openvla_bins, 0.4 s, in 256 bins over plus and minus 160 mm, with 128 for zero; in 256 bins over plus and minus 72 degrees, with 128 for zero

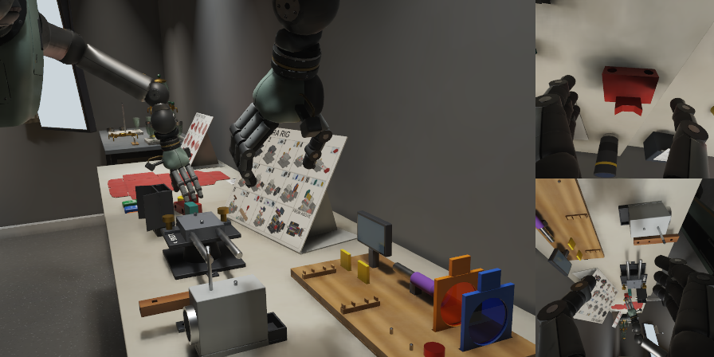R 15 -22 698, -12 77 62, -94 12 -33, 80, tips 0 -49 145, 23 48 146, 0 48 147, -23 48 147. L -265 42 1547, 22 93 31, -52 -16 84, 126, tips 0 74 145, 23 -72 147, 0 -72 147, -23 -72 147. Base. Camera 406, -5 -98 -21

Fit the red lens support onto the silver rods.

128 128 128 128 128 128 161 128 128 128 128 128 128 128 128 128 128 128 128 128 135 133 129 127 127 232 128 121 128 128 135 128 128 135 128 128 135 128 128 128 128
